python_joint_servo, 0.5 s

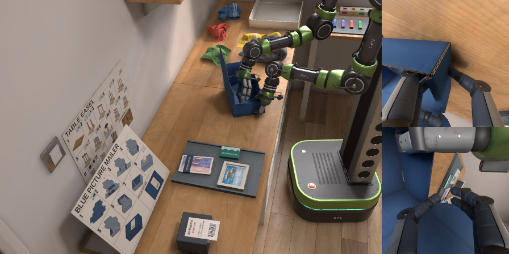R joints -18 9 80 17 -62 -88, 548 82 115, 10 89 -45, -42 45 79, 20, tips 0 -19 145, 12 18 146, -12 18 147. L joints -28 -3 90 -31 -87 -51, 479 68 34, 35 -24 -91, 0 97 -25, 4, tips 0 11 143, 12 -10 145, -12 -8 146. Torso joints 719. Base. Camera 618 1395 1221, 10 -71 -70, -99 -5 -10
right.servo_j([-0.319, 0.153, 1.398, 0.299, -1.078, -1.531])
right.gripper.move(0.020)
right.move_thumb(0.000, -0.019, 0.145)
right.move_index(0.012, 0.018, 0.146)
right.move_middle(-0.012, 0.018, 0.147)
left.servo_j([-0.483, -0.044, 1.579, -0.540, -1.510, -0.890])
left.gripper.move(0.004)
left.move_thumb(0.000, 0.011, 0.143)
left.move_index(0.012, -0.010, 0.145)
left.move_middle(-0.012, -0.008, 0.146)
torso.move(0.719)
base.move(0.000, 0.000, 0.000)

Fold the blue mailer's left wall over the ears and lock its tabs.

right.servo_j([-0.308, 0.182, 1.283, 0.335, -1.013, -1.611])
left.servo_j([-0.482, -0.045, 1.578, -0.538, -1.505, -0.890])
left.gripper.move(0.000)
left.move_thumb(0.000, -0.003, 0.137)
left.move_index(0.012, 0.002, 0.139)
left.move_middle(-0.012, 0.012, 0.134)
